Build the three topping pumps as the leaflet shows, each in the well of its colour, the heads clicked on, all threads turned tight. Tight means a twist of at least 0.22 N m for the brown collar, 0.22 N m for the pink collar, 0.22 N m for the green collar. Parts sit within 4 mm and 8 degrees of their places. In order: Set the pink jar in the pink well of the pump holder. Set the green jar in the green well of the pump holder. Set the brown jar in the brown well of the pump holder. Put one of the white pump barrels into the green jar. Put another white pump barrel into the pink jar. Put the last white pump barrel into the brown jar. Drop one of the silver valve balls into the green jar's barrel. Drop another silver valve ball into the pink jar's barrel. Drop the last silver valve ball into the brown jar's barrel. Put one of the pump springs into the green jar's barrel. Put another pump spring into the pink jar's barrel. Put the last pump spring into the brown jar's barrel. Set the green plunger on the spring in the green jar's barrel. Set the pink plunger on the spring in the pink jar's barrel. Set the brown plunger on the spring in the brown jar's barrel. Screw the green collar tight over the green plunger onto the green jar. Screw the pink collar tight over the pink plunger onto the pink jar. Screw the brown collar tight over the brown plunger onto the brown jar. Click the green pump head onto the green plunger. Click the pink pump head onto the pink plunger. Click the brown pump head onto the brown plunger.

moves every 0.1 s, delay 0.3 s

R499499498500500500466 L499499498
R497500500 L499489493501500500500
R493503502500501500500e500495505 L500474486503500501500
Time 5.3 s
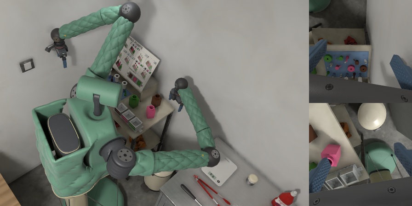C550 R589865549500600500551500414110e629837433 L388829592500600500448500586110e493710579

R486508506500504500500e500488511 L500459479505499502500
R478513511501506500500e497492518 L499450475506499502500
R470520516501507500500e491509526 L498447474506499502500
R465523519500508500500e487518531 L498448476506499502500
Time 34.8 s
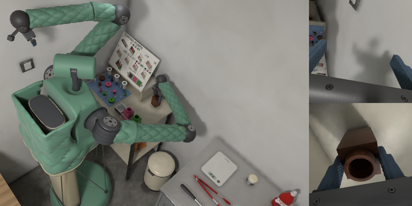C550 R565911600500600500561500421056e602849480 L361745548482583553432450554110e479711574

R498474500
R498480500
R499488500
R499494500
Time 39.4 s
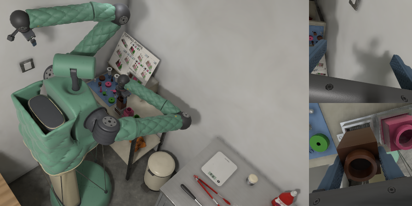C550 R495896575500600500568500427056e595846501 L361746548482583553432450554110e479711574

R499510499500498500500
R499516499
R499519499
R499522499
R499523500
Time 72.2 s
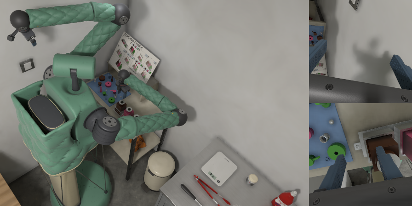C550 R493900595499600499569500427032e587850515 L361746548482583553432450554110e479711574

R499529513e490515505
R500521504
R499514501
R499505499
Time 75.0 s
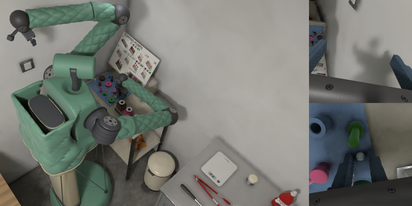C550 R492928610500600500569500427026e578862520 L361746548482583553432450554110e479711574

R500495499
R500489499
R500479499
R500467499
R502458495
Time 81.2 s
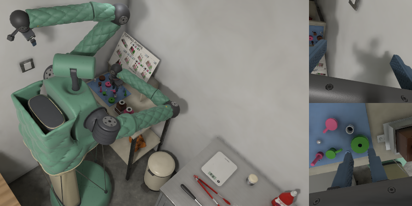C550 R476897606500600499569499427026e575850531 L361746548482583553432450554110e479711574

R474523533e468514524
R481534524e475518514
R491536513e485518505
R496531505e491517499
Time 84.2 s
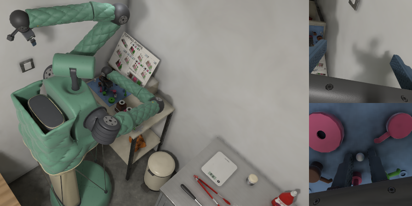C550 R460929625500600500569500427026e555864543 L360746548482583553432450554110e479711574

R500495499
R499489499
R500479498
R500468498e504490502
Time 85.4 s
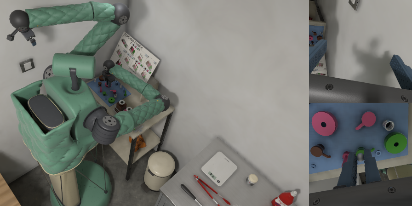C550 R468903615500600500569500427013e567853538 L361746548482583553432450554110e479711574

R531492455
R532493455
R532493455e530499452
R531493455
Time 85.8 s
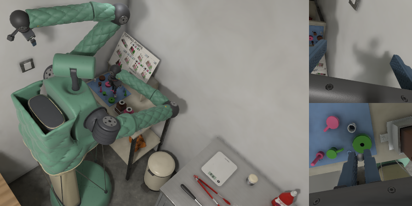C550 R481899597500600500569500427013e581851523 L361746548482583553432450554110e479711574

R531493454
R531492456
R530493458
R528493460
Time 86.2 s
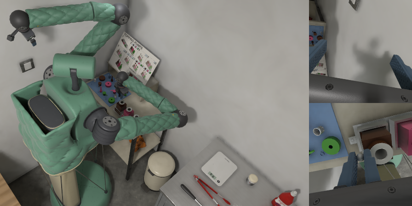C550 R495897579500600500569500427013e594849503 L361746548482583553432450554110e479711574

R523497466
R517504474
R510509484
R504510493
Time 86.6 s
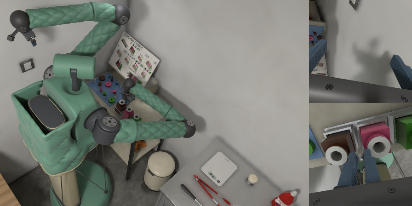C550 R507894563500600500569500427013e602845482 L361745547482583553432450554110e479711574

R500507499
hold
hold
hold
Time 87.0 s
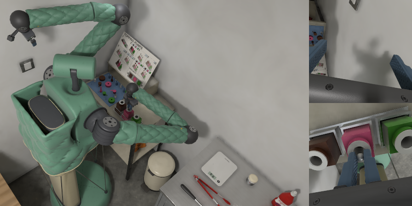C550 R510898559500600500569500427013e604847476 L361745548482583553432450554110e479711574

hold
hold
R498499501
R497499502
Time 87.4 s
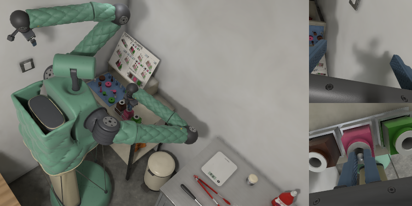C550 R510899558500600500569500427013e604847476 L361745547482583553432450554110e479711574

hold
hold
hold
R498500500
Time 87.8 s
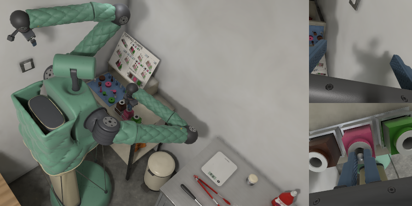C550 R510899559500600500569500427013e603847476 L361745548482583553432450554110e479711574

R498502500
R498503500
R498503500500500500510
hold
hold
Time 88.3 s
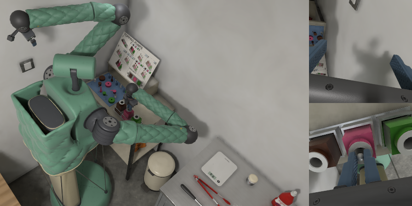C550 R510899559500600500569500427013e603847476 L361745547482583553432450554110e479711574

hold
hold
R498493500
R498487501500502499500
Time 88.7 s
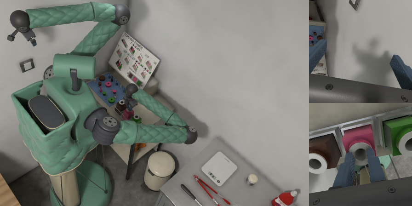C550 R510900559500600500569500427023e603848476 L361745548482583553432450554110e479711574

R495485509501509498500
R492487518502518497503
R487493528502529495500
R485499535503538493500
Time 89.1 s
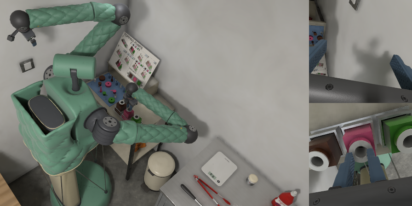C550 R509897560501600500565500424023e603847479 L361745547482583553432450554110e479711574

R482503539505542493500e483501549
R483503540507543493500e484490549
R483502540508543494500e484480550
R482502539509542494500e483479549
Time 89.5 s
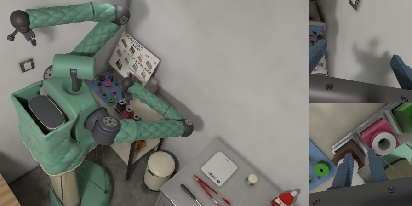C550 R504896573510600502521500402026e597849496 L361746548482583553432450554110e479711574

R483501539511542494500e480482547
R483502539512542495500e478485544
R483503539513542496500e476488541
R483502539513541496500e475481542
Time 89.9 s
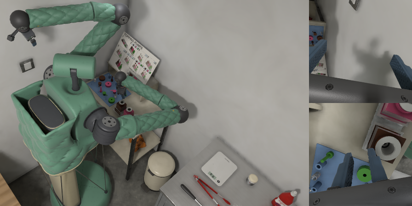C550 R497897590521598505462513408026e588841517 L361746548482583553432450554110e479711574

R483502538514541496500e473488539
R484501538516541496500e471487538
R483502538517540496500e471485536
R484501538519540496500e469482536
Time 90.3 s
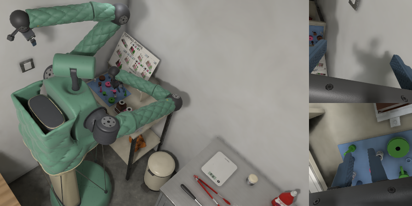C550 R490899604529595508423528443026e580836530 L361746548482583553432450554110e479711574

R484502538520539496500e466490534
R484501537520538497500e466492531
R484501538521537498500e466502527
R484501539523538498500
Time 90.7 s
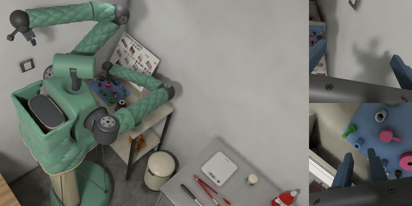C550 R482900623541590511409540510026e563829550 L360746548482583553432450554110e479711574

R484502537524537498500
R484501537524536498500
R484502536525535498500
R486503534524532498500e463504520
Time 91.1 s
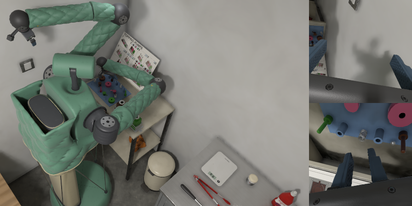C550 R475901639550585514431530566026e548832560 L360746548482583553432450554110e479711574

R494508526518523499500e473497515
R501513518513515499500
R505514508507507500500
R506510502
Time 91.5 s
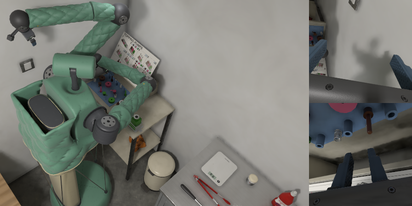C550 R470904653558580515468506594026e534835567 L360746548482583553432450554110e480711573

hold
R501500499500500500500
hold
hold
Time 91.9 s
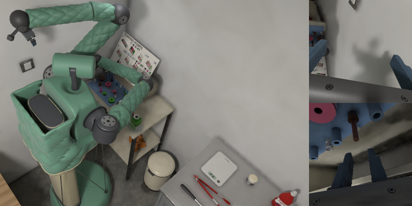C550 R472909656559579516474500597026e532838567 L361746548482583553432450554110e480711573

hold
hold
R501498498
R502498497
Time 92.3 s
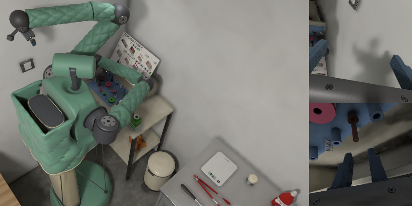C550 R472909656560579516474500597026e532838567 L360746548482583553432450554110e479711573

hold
hold
hold
R501504499
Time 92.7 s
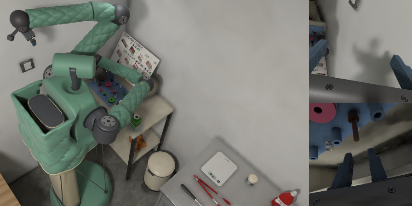C550 R472909656559579516474500597026e533838567 L361746548482583553432450554110e480711573

R502510499
R504516499
R506519500
R507521500
R506520500
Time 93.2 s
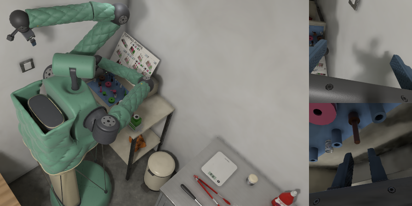C550 R472911656559579516474500597026e533839567 L360746548482583553432450554110e480711573

R505517500
R505512501
R506510501
R506509500
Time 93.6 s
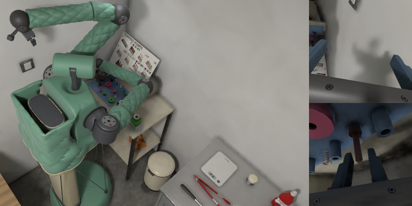C550 R475921656559579516474500597026e532844565 L361746548482583553432450554110e480711573

R505507499
R504506499
hold
hold
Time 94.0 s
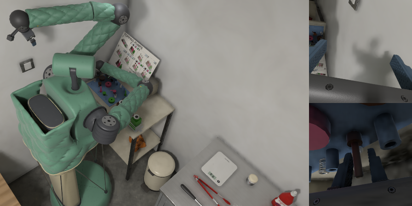C550 R478926657560579516474500597026e532846565 L360746548482583553432450554110e480711573

hold
R500498499500500500485
hold
hold
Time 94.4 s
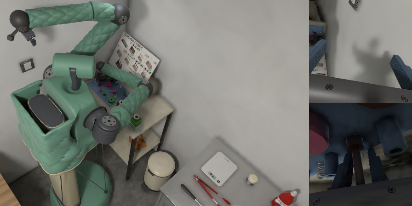C550 R478927657559579516474500597026e532847564 L360746548482583553432450554110e480711573

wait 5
R497494498
R494489497
R492483497
R492480497
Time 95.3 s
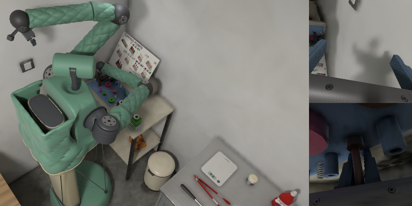C550 R479927657559579516474500597013e532847565 L361746548482583553432450554110e480711573

R494473497
R496467497
R493463497
R487464495500499500500
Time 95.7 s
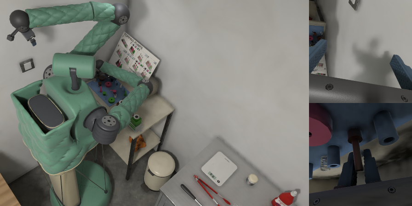C550 R475920656559579516474500596013e533843566 L360746548482583553432450554110e480711573

R483466490497497500500
R484470484493492501500
R494481473486482502500
R505488464480473503500
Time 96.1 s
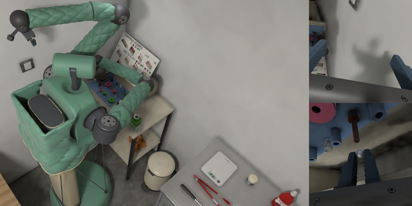C550 R472906655559579517473500596013e533836567 L361746548482583553432450554110e480711573

R513495457476467504500
R515496454476463505500
R514497453476461505500
R513496454477461505500
